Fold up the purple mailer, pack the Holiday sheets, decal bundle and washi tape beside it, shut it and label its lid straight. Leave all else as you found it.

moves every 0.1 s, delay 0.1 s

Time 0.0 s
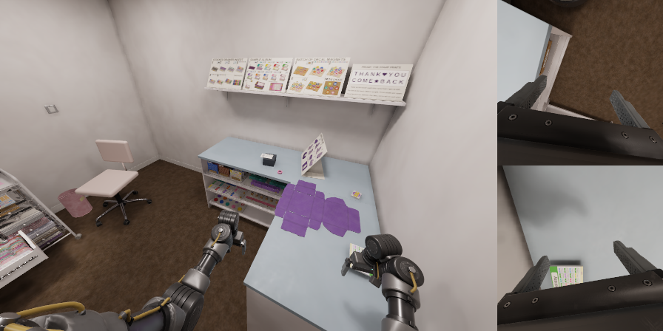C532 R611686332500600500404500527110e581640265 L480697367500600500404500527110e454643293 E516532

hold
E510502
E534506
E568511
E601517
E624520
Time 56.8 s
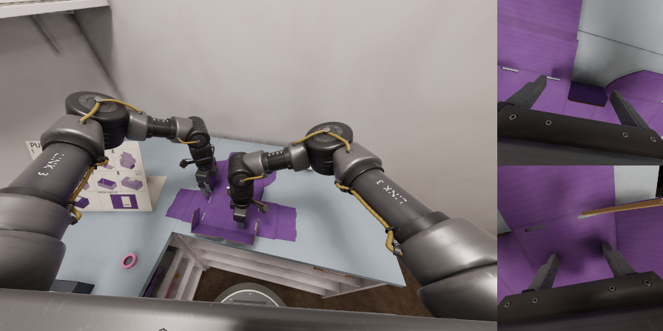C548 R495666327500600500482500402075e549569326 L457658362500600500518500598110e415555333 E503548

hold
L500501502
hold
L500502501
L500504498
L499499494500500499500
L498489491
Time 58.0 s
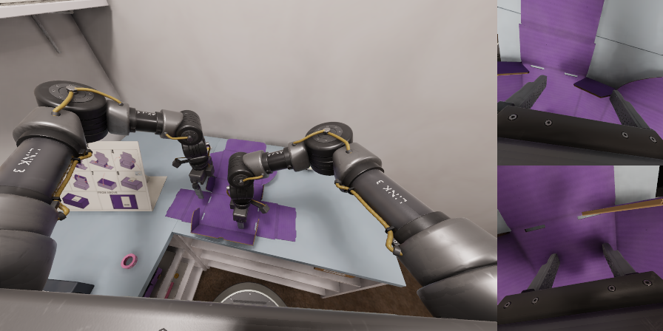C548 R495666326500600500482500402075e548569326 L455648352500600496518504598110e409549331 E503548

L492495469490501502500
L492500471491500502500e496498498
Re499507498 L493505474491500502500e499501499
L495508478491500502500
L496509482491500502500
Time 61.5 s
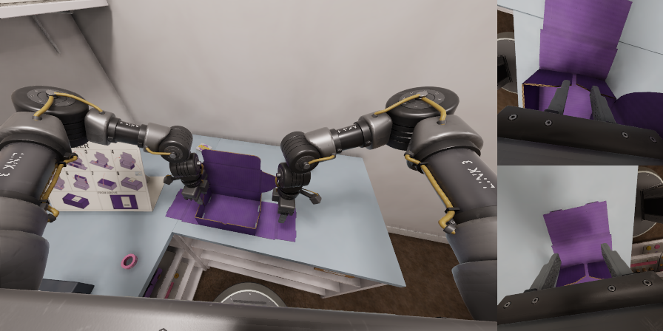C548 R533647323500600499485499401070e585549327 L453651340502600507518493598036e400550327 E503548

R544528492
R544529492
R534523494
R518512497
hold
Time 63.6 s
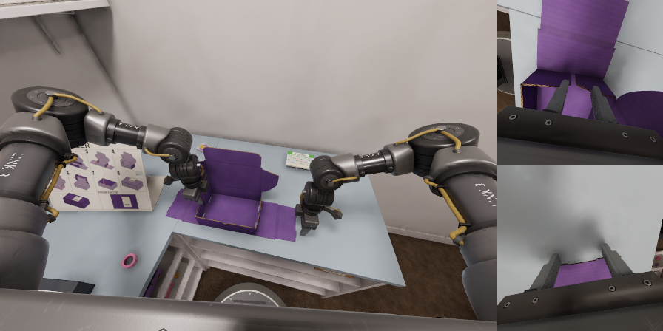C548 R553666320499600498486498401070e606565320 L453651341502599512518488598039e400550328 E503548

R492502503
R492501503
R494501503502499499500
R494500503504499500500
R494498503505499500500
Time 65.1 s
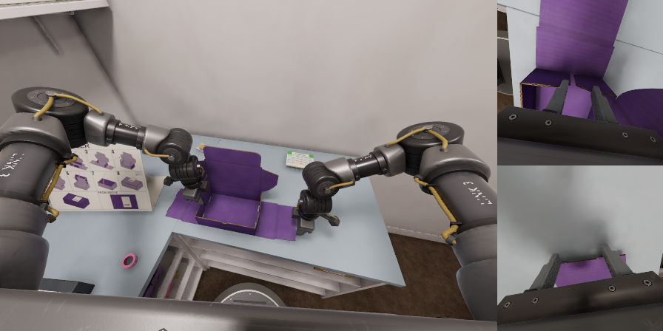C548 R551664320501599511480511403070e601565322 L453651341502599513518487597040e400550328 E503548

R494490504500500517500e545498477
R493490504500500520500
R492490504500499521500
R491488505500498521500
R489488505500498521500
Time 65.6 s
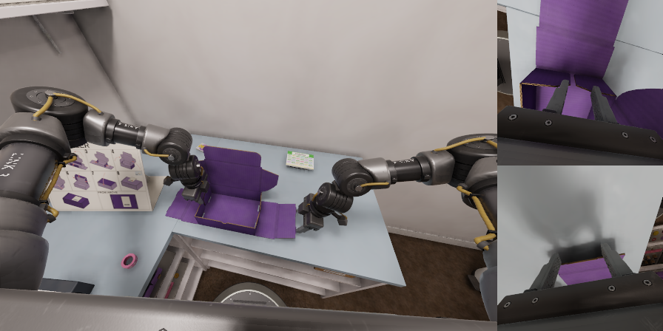C548 R548658320473596510479504402070e623565310 L453650341502599513518487597039e399550328 E503548

R487487506501498520500
R485486506502498520500
R483485506503499518500
R482484505503499515500
R478482505507495509500
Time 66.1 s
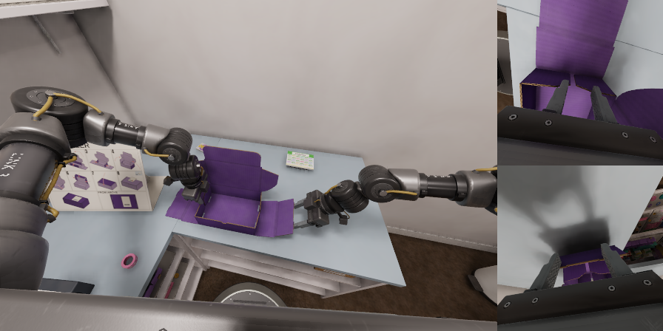C548 R542651322442581510482500402070e636570296 L453650341502599513518487597040e399550328 E503548

R474482504512491502500e491496511
R474488504514489496500
R478495503513488492500
R481500503512488491500
R482502504512488490500 L499512502499500500500
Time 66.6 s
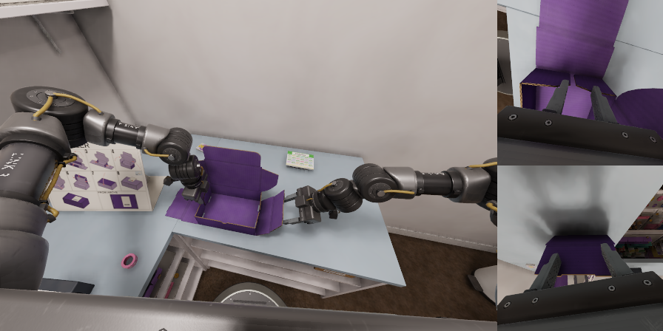C548 R531643323438577516497518402070e632569301 L453650341502599513518487597040e400550328 E503548

R483503504512488489500
R484502504511488488500
R486502504510489488500
R486502505510489488500
R487502505510488487500
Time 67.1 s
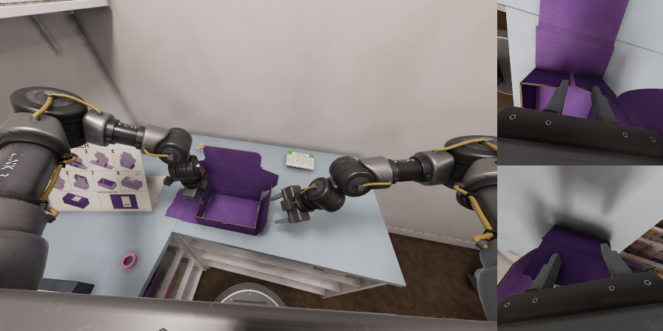C548 R523644324449584521522536409070e618566313 L453650341503599513518487597040e399550328 E503548

R487501506509488487500
R488500506509488487500
R488500507509488486500
R489500507508488486500e454480517
R489501507508488487500e455479514
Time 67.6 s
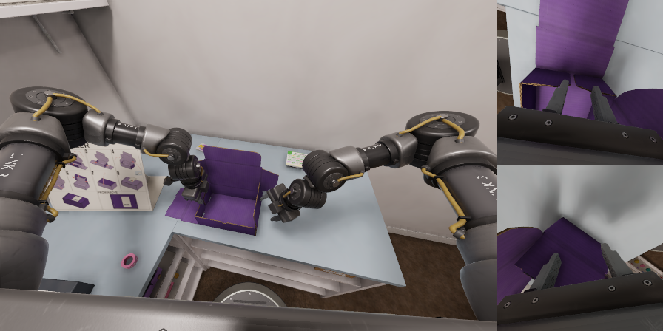C548 R517643325464589527549543424070e598558324 L453650341503599513518487597040e399550328 E503548

R489501507508488487500e456484511
R489501507507487486500e456486508
R490503507506487486500e456488507
R490504507506487486500e458490504
R490505507506488486500
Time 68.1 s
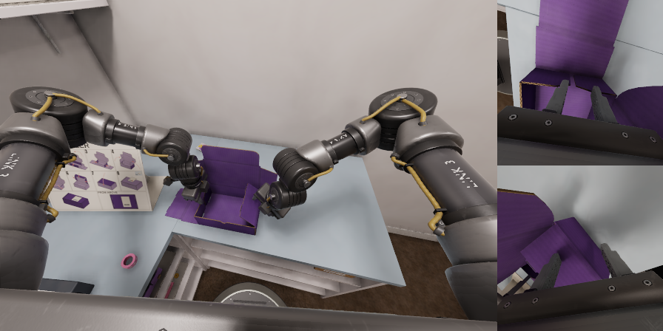C548 R512644328478592534572538443070e576550329 L453650341503599513518487597040e399550328 E503548

R490506508506488486500
R491507508505488485500
R493508508504488485500
R494509508504488484500
R496509508504488484500
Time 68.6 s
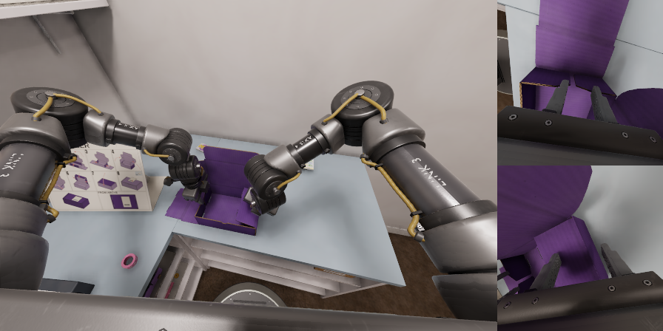C548 R508646331494591540590522464070e556548329 L454651341503599513518487597040e399550328 E503548

R497509508503488484500
R498509507503490485490
R497513506502494490500
R496516504500497496481
R498517502
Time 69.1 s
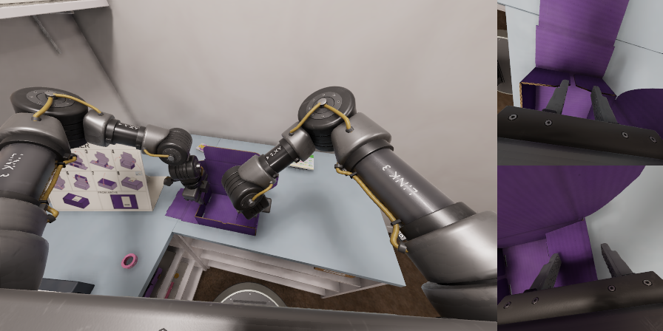C548 R507650333508588546598500482069e540550326 L454651341503599513518487597040e400550328 E503548

R503516501500500500488
R504516501
R503516501
R503519502498500496500
R504521502498500493486e486513495
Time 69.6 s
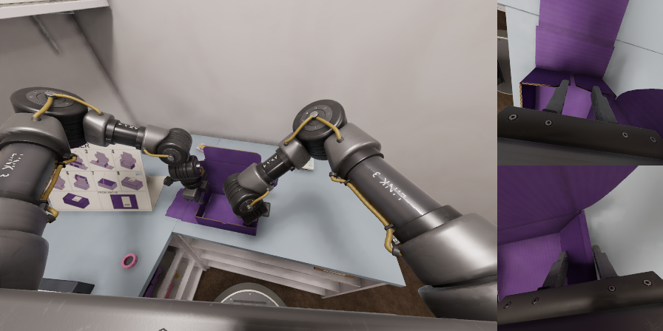C548 R507658333508588546598500483043e540556326 L453651341503599513518487597040e399550328 E503548

R505516501498500492500
R504510500498500495490
R507507500498500496490
R509507499498501496490
R510505499498501496490
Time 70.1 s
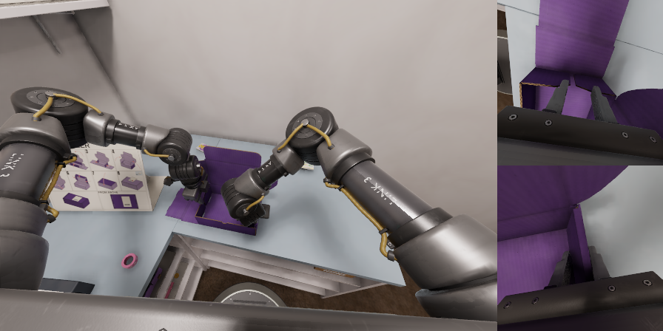C548 R509662333514588546598493483029e537559325 L454650341503599513518487597040e400550328 E503548

R510504499498501496490
R508503500498500498490
R505502501499500501490
R503502501500501503491
R501502502500501504492 L499512501
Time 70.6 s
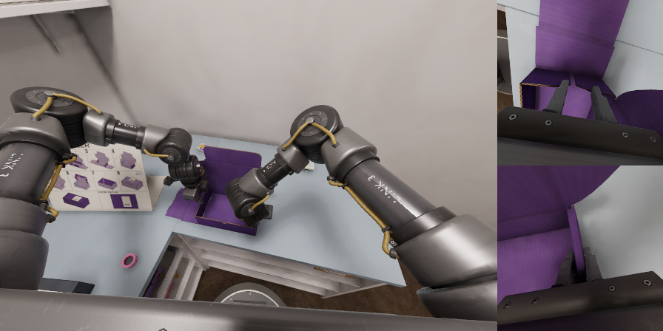C548 R511661333512588546598496483015e540559325 L454650341503599513518487597039e400550328 E503548

R500502502500501503494
R500502502499500501495
R500502501499500500495
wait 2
R500506501499499500508
R500510502
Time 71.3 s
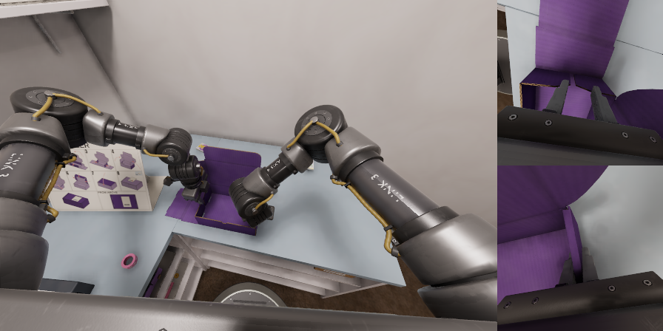C548 R511661333509588546598500481009e541559326 L453650341503599513518487597040e399550328 E503548

R500514502
R500517502499499500508e506518500
R500517503e506522499
R501518503503500500508e501522498
R501517504e497520497
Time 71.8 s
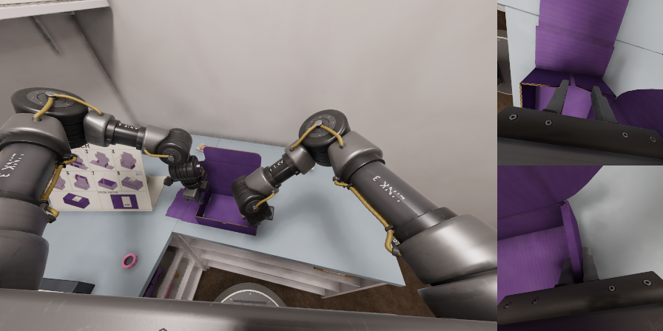C548 R511664332508590542598499482010e545562327 L453651342503599513518486597039e399551328 E503548

R501516505e493516497
hold
hold
R501507506507499498490 L498504502498500501531
R501500506 L498496502
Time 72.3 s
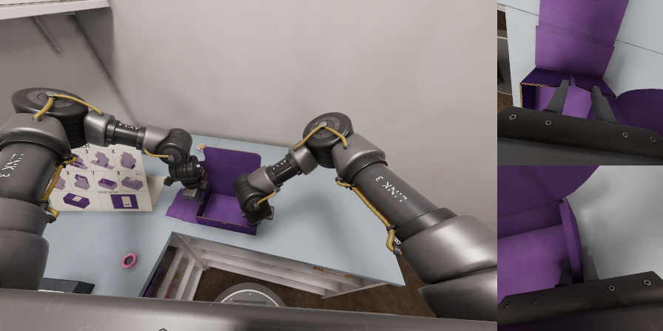C548 R511665332507591540598500482010e547564328 L453651342503599513518486597039e399551328 E503548

R501499506 L496489500498499500500
R502500505506501499500 L494484496498498500500
L490486493498496500500
R503502503 L487492492497495501500
R511503508502497500500 L484497492496494501500
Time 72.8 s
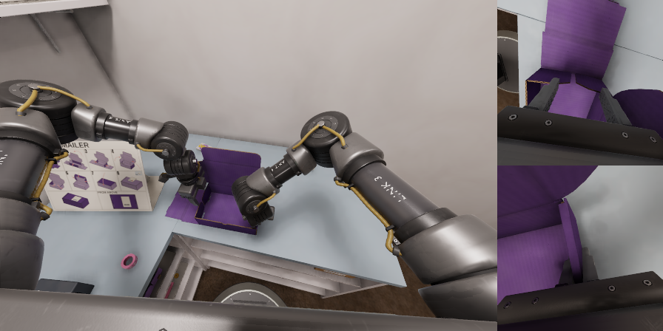C548 R511663332508590544598500483009e546563326 L451645339502599510515489598070e397546326 E503548

R522503513502494499500 L483499492496494500500
R529503515503492499500 L484499491496494500500
R531503515503492500500 L485498491496494501500
R531503515503491500500e547505502 L485498491496494501500
R530503516503491500500e550508499 L484499491496494500500
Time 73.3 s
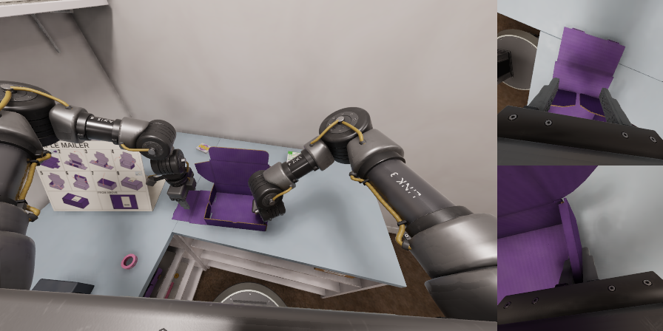C548 R520663336504590544600500492009e559561328 L443644335501600504505496600070e390545322 E503548

R529503516503492500500e551510496 L484499491496494500500
R529503515503492500500e553511493 L485501492496494501500
R528503514503492500500e550510491 L492515495
R525503513503492500500 L500531498
R516505509 L504540500e508527507
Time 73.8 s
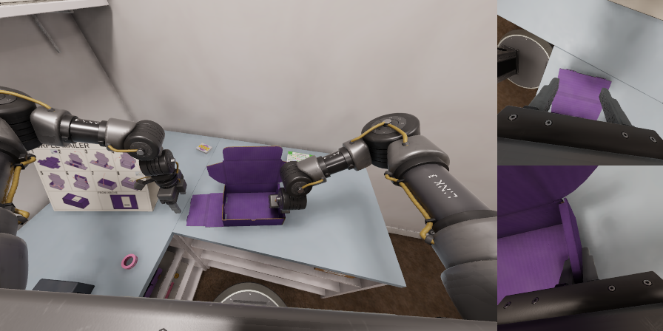C548 R534664343498590544600500506009e585564326 L436645330500600498495502600070e385546319 E503548

R507508505e510506497 L504539501e509524506
L502525501
hold
hold
R502507503
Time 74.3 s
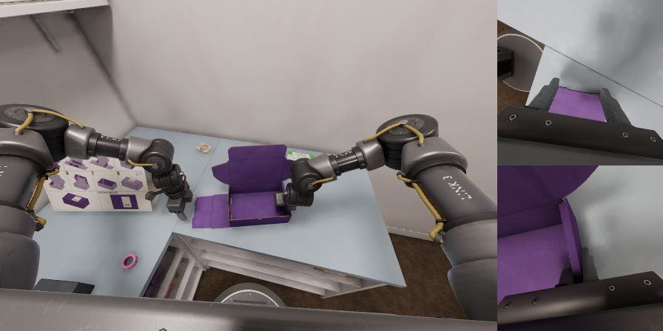C548 R538664345496591542600500510009e591564325 L437660330500600498495502600070e388556321 E503548

hold
hold
hold
hold
L502499501
hold
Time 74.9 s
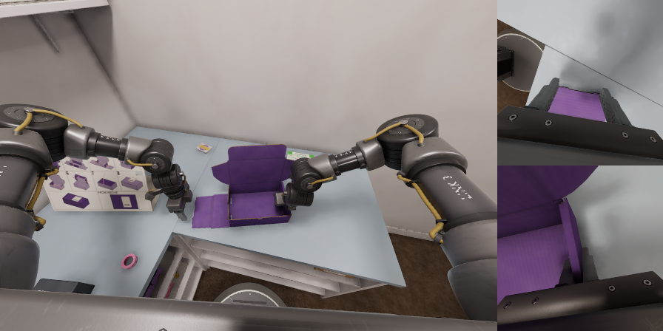C548 R538664345496591542600500509009e591564325 L437659330500600498495502600070e388556321 E503548

hold
L501500500
hold
L501505502
L501515504
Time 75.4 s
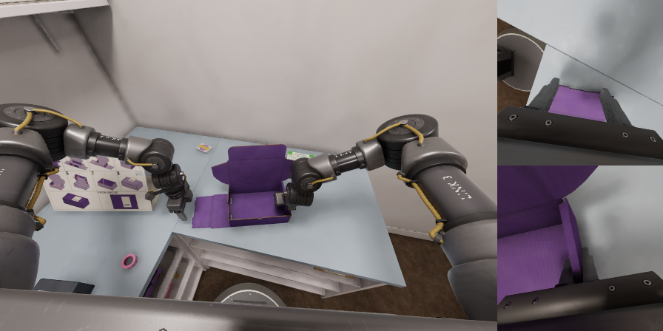C548 R538664345496591542600500509009e591564325 L437659330500600498495502600070e388555321 E503548

L501521505
L500519505
L502513504
L505507502
L508502501
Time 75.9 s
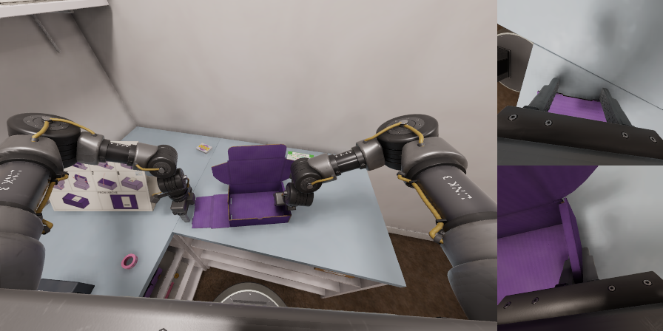C548 R538664345496591542600500510009e591564325 L438667332500600498495502600070e390561322 E503548

L509501501
L507500502501500500500
L507499502503500499500
L506498501504501499500
L506497500505501499500
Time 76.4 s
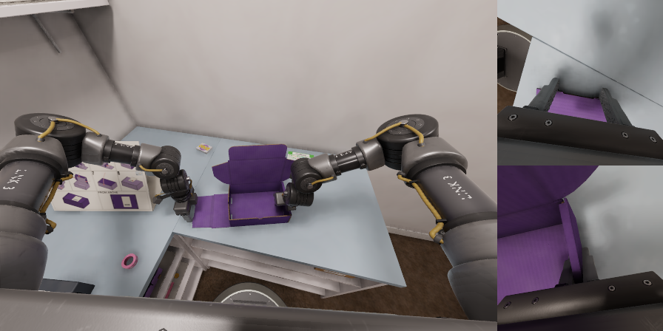C548 R538664345497591541600500509009e591563325 L440667332499600501494499600071e392562323 E503548

L505497501506501499500
L505497501506501499500
L505497501505500499500
L506498500504498499500
L506498500502497499500
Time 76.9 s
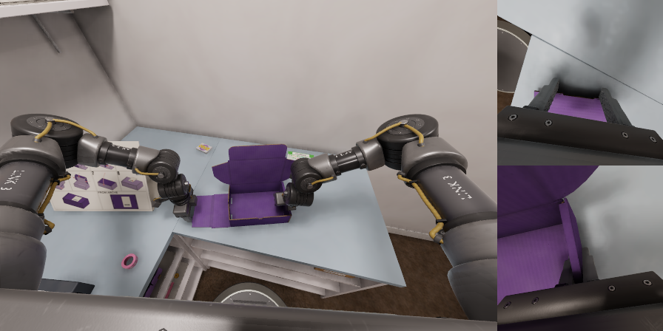C548 R538664345497591542600500509009e591564325 L440666332499599510493490599070e391562322 E503548

L505497500500496499500
L505494502500496497500
L506490502500497494500e486492494
L506488502499499489500e477493486
L506489501498500485500e466495479
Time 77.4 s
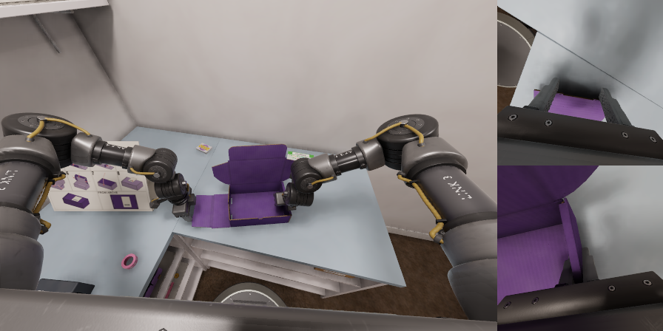C548 R538664345496591542600500509009e591564325 L440663332503599511488490599070e389561321 E503548

L506490501498500482500
L507489502498501480500
L508489502498502479500
L509488503498502480500
L511487503498502480500
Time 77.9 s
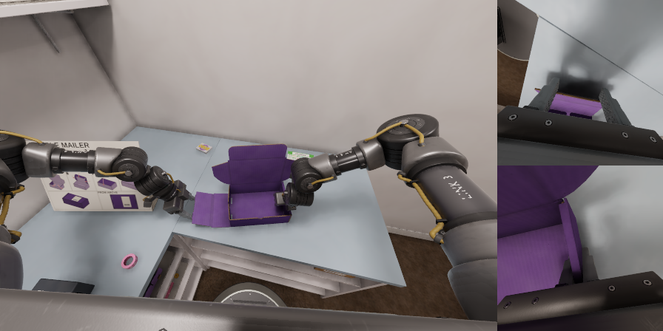C548 R538664345496591542600500509009e591563325 L443657332535594507488497599070e371561308 E503548

L514486503500502480500
L516485502501502481500
L516484502501501483500
L519483502503502487500
L524482502509506493500
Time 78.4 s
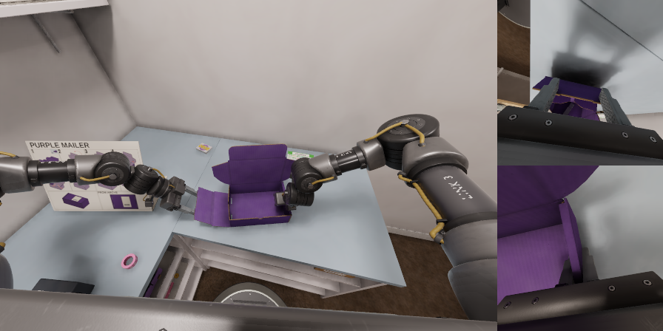C548 R538664345496591542600500510009e591563325 L450649333563578506491500600070e362564298 E503548

L527483501513510499500e507496509
L525490500514511504500e511492515
L521497500514511507500e515494518
L518501501513512509500
L517501501513512509500
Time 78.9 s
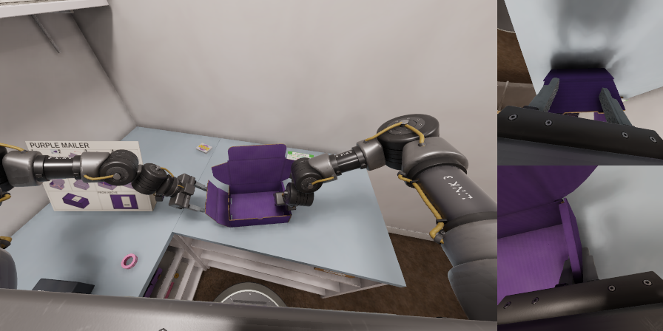C548 R538664345496591542599500510009e591563325 L461644333562578512509478597070e366562302 E503548

L516501501512512510500
L516501501512511511500
L515501502512511511500
L514502502511512511500
L513501503511512512500
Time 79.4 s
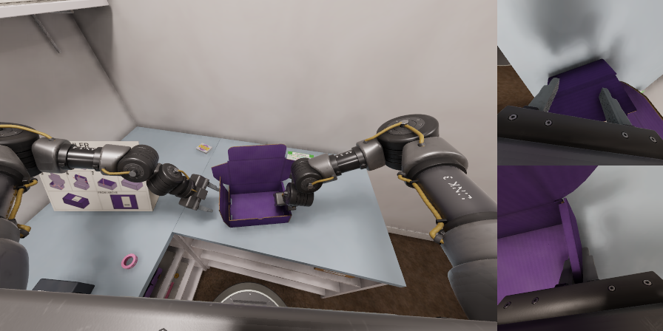C548 R538664345496591542599500510009e591564325 L469644333550585519533461586070e376560313 E503548

L513500504510512512500
L513499504510512512500
L512499504510512512500
L512500504510512512500
L512500505509512513500e541485517
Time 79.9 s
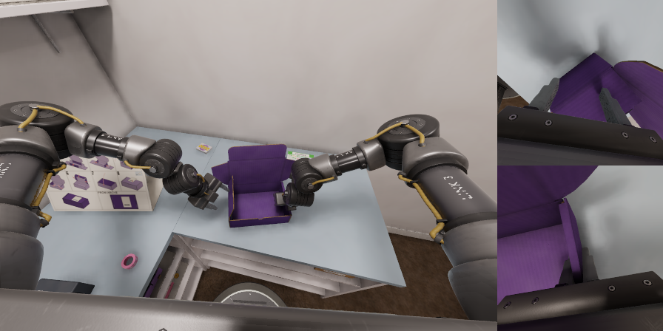C548 R538664345495591542599500511009e591563325 L475644335536590526559457568070e392555323 E503548

L512500505509512513500e543484517
L511501505508513513500
L511503505508513513500
L510504505508513513500
L510505505507512514500
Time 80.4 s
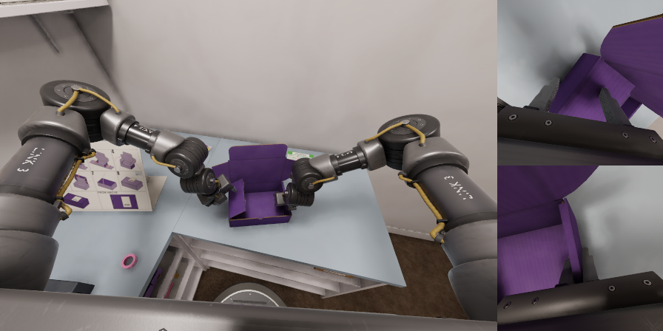C548 R538664345496591542599500510009e591563325 L480644338522592534581464547070e412549331 E503548

L510506506507512514500
L509507506506512515500
L507508506506512515500
L506508506506512515500
L504508506505511515500
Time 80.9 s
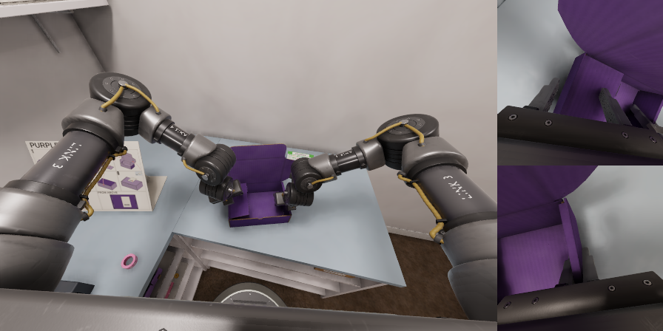C548 R538664345496591541600500510009e591563325 L483647340507591541595482524070e433546334 E503548

L503508506504511515500
L503510505503509513490e534503497
L504514503502505508500
L503516502501501502480
L500516501500500500500
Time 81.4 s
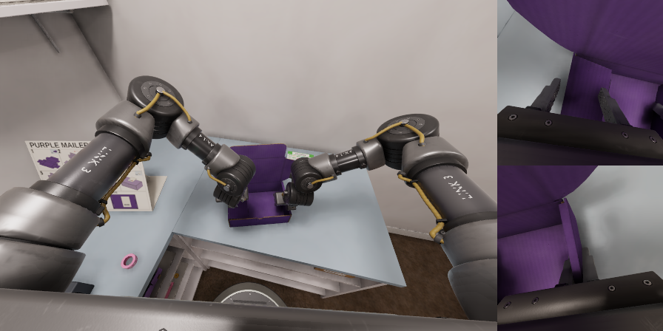C548 R538664345496591541600500510009e590563325 L485651342496588547600500509059e450548334 E503548

L496516500500500500490
L496515500
L497517500499500502500
L497520501499500506500
L496519501499500508487
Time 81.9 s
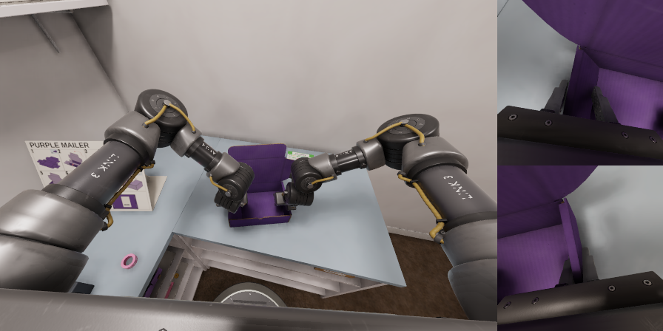C548 R538664345496591541600500510009e591563325 L484659342494588547600501509042e450555334 E503548

L494512500499500507500
L494506499499500504490
L492505499499499503490
L490505499499499504490
L490503500499499505490
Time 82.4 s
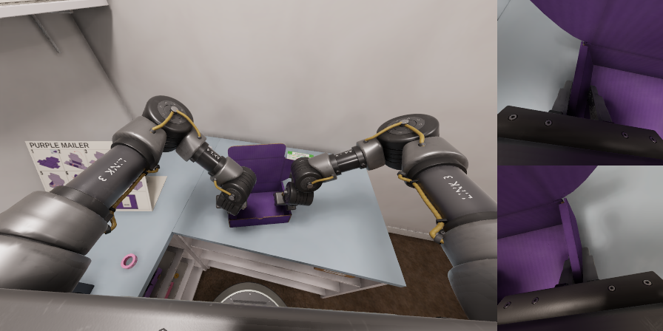C548 R538664345496591541599500510009e590563325 L482662342490588547599506509028e452558333 E503548

L491502500499499503490
L492502501499499500490
L495502501499499498490
L498502502499499497490
L499502502500500497492e487504502
